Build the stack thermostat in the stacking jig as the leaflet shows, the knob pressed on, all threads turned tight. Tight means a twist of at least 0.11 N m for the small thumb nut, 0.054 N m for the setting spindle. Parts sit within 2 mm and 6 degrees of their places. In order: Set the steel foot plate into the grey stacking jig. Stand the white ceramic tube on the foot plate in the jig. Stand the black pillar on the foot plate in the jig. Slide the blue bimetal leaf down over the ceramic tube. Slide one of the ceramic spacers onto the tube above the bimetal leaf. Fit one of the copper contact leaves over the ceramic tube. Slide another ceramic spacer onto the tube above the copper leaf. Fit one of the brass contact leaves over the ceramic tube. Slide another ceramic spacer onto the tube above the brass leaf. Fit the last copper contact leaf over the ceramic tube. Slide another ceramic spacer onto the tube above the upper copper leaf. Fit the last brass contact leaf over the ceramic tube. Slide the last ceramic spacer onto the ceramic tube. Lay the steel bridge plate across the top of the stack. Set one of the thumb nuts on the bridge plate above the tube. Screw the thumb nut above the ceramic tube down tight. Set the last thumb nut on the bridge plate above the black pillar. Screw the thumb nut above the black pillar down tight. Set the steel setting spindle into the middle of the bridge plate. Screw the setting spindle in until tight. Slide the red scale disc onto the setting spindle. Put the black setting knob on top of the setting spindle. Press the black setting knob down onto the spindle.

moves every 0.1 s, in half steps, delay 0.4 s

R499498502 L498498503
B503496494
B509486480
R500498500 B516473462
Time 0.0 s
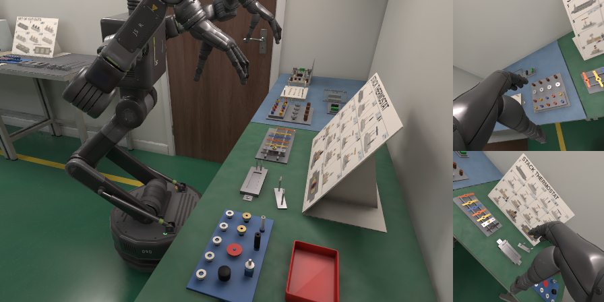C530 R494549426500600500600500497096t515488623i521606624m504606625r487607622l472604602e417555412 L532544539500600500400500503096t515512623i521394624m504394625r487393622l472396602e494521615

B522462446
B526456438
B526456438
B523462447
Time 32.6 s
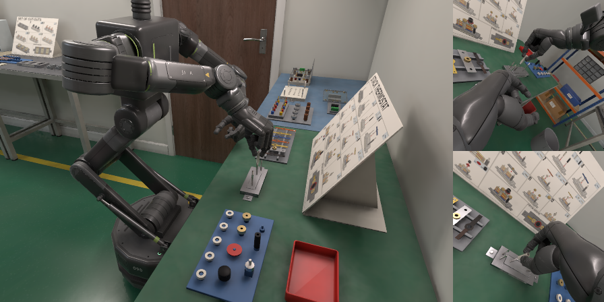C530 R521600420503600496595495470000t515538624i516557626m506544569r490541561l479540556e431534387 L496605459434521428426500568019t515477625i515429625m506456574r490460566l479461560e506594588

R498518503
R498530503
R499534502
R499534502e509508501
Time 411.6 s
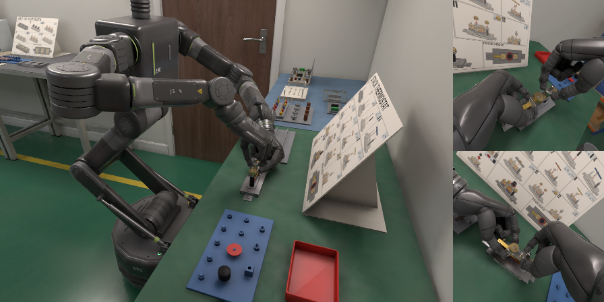C530 R519604414500600501595500469005t514532624i516561625m507543569r490540561l479540555e427545386 L522614421446547430421500561006t516468624i516439625m507456566r490458558l478459553e510582545

R498496503499532502500t500499500i500501500
R496494502500460503500i500501500
R497494500500406503500t500498500i500501500
R496496502499376502500t500498500i500502500e395494464
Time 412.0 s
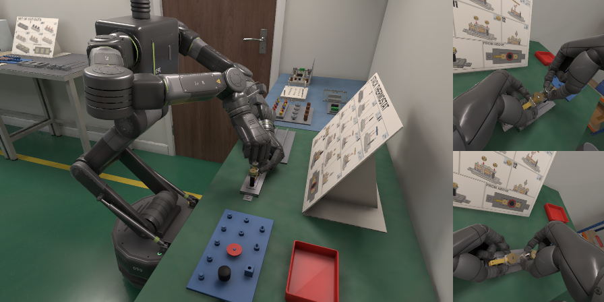C530 R520604414502600500544499410005t514532624i516561625m507543567r490541560l478541554e445547392 L523614421446547430421500561006t516468624i516439625m507456566r490458558l478459553e510582545

R498498503500372500500t500498500e404484473
R499498502500382500500m500500502r500500502l500500501
R500496503501398498500t501499500m500500504l500500502
R500498503501406498500i499501500m499500505
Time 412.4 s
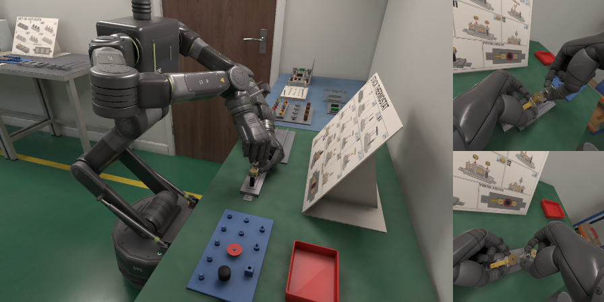C530 R519604414500600500568500427008t514530624i516563625m507543567r490541560l478541554e434546388 L522614421446547430421501561006t516468624i516439625m507456566r490458558l478459553e510582546

R500496503501414498500m499500504r500500502l500500502
R500496500501416498500
R499496502501418498500t501500500m500500502r500500502l500500502
R499498502500434497500t501505500i501495500r500500503l501498503
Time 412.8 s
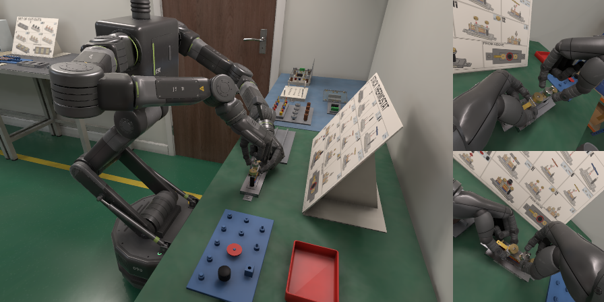C530 R519604414499600500600501493010t514529624i516565625m507543570r491541562l478541555e423545385 L522614421446547430421500561006t516468624i516439625m507456566r490458558l478459553e510582546

R499500504500462497500e513500502
R498500503500486500500t500505500i500494500
Rt500499500i500494500
R499498502500516500500t500503499i500498499
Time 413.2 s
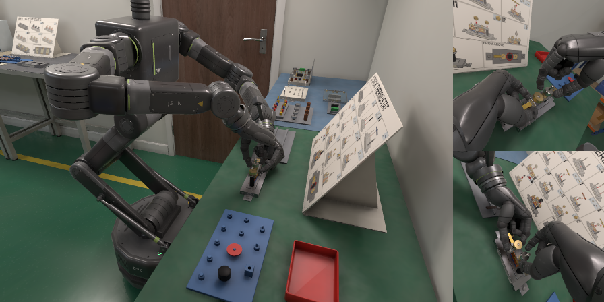C530 R519604414500600500589500545010t515529624i515565626m506543573r491541564l478540557e424546385 L522614421446547430421500561006t516468624i516439625m507456566r490458558l478459553e510582546

R499498502500544500500t500508498i501494498m500500498r499500498l500501499
R499498502500570500500m500500497r499500497l500500497
R498498503499582502500t501508498m500500497
R499500504499586502500t502507498i501494498m500500497r500500497l501500497
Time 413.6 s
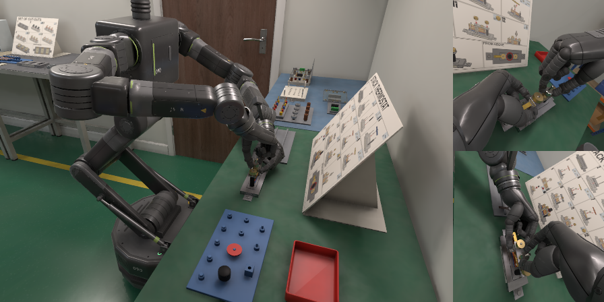C530 R519604414500600501584499554006t515530625i515560626m506543574r491540566l479539559e425545385 L522614421446547430421501561006t516468624i516439625m507456566r490458558l478459553e510582546

R500498503500588500500m500500497r500500497
R500498503500594497500
R500498503498606499500t502506499m500500497r500501498l500501499
R500498503500618500500
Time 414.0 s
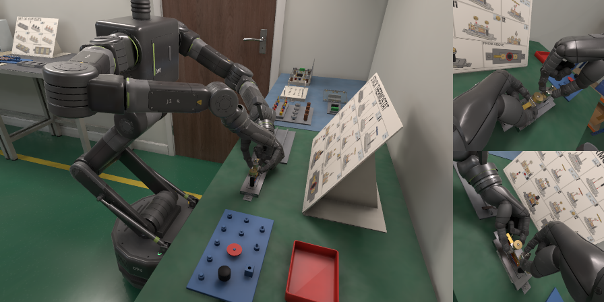C530 R519604414500600500599500513005t514532624i516561626m506543571r490540563l479539557e423544385 L522614421446547430421501561006t516468624i516439625m507456566r490458558l478459553e510582546

R500498503500628500500
R499498502500624500500t501505499i500495499l500500499e605506539
R499498504497586500500t500502500i500498500l501500500
Rt500499500i500501500m500500501l500500501
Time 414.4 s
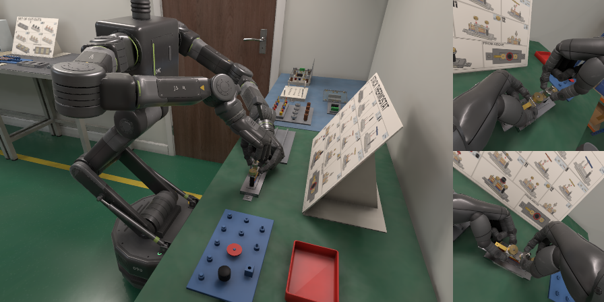C530 R519604414500600500587500451005t514532624i516560626m506544568r490541560l479540555e432545387 L522614421446547430421501561006t516468624i516439625m507456566r490458558l478459553e510582546

R498498503l500500501
Rt501498500i500501500
Rt501497500i500502500
Rt500497500i500503500
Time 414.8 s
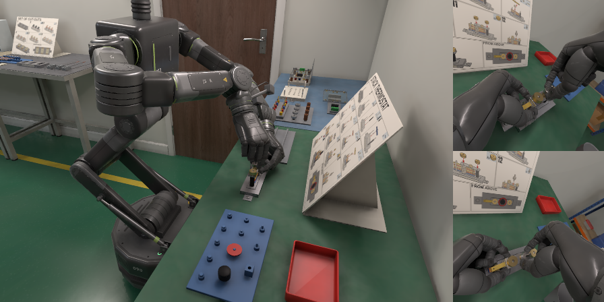C530 R520604414501600500540499408005t513532625i515561626m506544567r490541560l479540554e445546392 L522614421446547430421500561006t516468624i516439625m507456566r490458558l478459553e511582546

hold
Rt500499500m500500502r500500502l500500501
Rt501500500l501499503
Rm500501503r500500502
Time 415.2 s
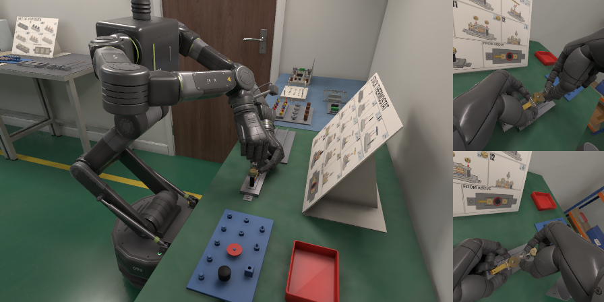C530 R519604414501600499536499407009t514529625i516563626m506544568r490541560l478540555e446546392 L522614421446547430421500561006t516468624i516439625m507456566r490458558l478459553e511582546

Rm500500502r500500502l501499503
Ri499500500m500500502r500500502l500500502
Rm500500502r500500502
Rm500500502r500500502l500500501
Rm500500502
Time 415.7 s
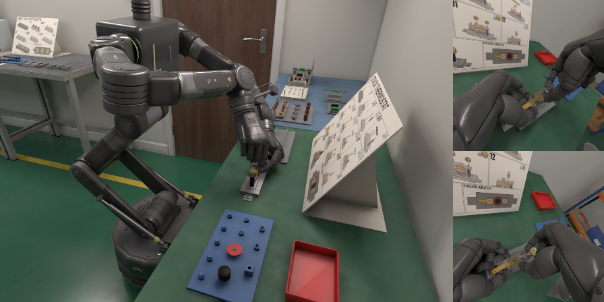C530 R519604414500600499536499407012t515528625i516565626m506544571r490541563l479539558e446546392 L522614421446547430421500561006t516468624i516439625m507456566r490458558l478459553e511582546

R499496502502474501500r500499501
R500496500502428501500r500499501 Lt499493498
R498494499502388501500e401492463
R497496500500372500500
R498494503500378497500e409488476
R499498502500392497500
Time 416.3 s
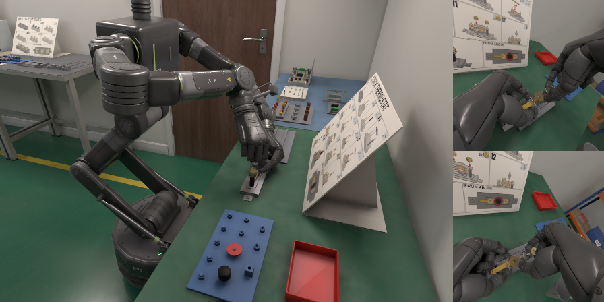C530 R520604414500600500545500411012t515528625i515566626m507544574r490540565l478539559e442546390 L522614421446547430421500561006t516468624i516439625m507456566r490458558l478459553e511582546

R502496501501406498500
R500498503501414498500
R500496503501418498500
R499496502501418498500
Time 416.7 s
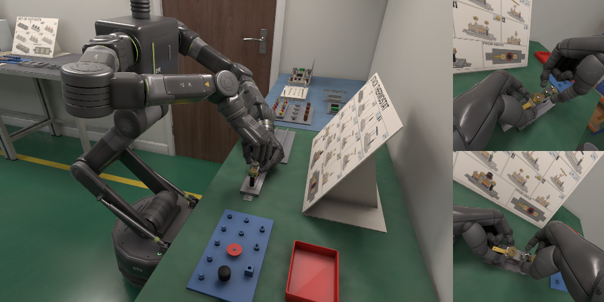C530 R519604414499600500595501470012t515528625i515566626m507544574r490540566l479539559e425544385 L522614421446547430421501561005t515468624i516439625m507456566r490458558l478459553e510582545

R499498502501420498500t500503500i500495500e518504503
R500498503501444498500t500506500i501493500
R500498503498472499500t500506500i501492500
R498498503t500501500i501492500
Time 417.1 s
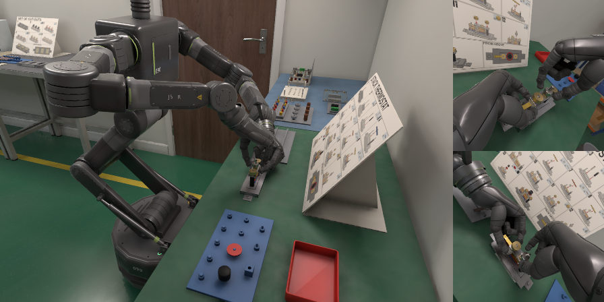C530 R519604414499600500598501519012t515528625i515566626m507544574r490540566l479539559e423544385 L522614421446547430421500561006t515468624i516439625m507456566r490458558l478459553e510582545

R498498503500502500500t500505498i501494498
R498500503500528500500t500508498i501493497m500500497r500500497l501500498
R499500502500556500500t501509498
R498498503500576500500t501508498m500500497r500500497l501500497
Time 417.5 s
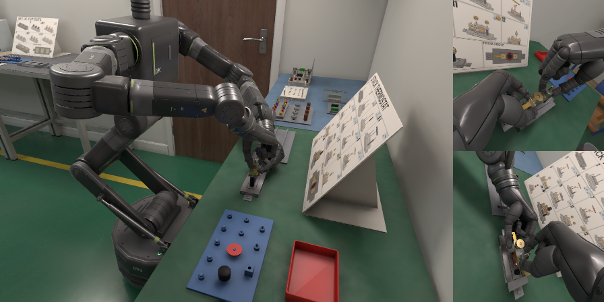C530 R520604414500600500584500554006t515531625i515561626m507544574r490540566l479539559e425545385 L522614421446547430421500561006t515468624i516439625m507456566r490458558l478459553e510582545

R498498503500584500500t502507498m500500497r500500497
R498498503500588500500m500500497l500500498
R500498503500590500500
R500498503500598500500m500500498r500501498l500501498
